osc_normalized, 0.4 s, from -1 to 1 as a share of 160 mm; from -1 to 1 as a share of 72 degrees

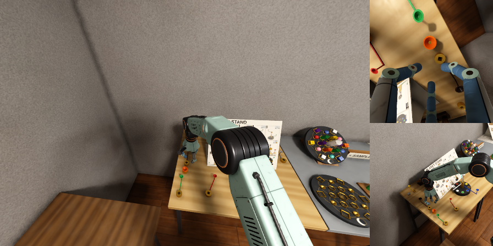R 570 250 83, -1 -1 -100, 91 42 -2, 45, tips 0 -31 146, 27 15 146, -27 15 147. Base. Camera 58 221 733, 79 10 -61, 12 -99 0

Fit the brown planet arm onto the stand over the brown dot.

[0.036, 0.137, -0.102, 0.000, 0.002, 0.011, 0.36, 0.000, 0.000, 0.000, 0.000, 0.000, 0.000, 0.000, 0.000, 0.000, 0.000, 0.000, 0.000]
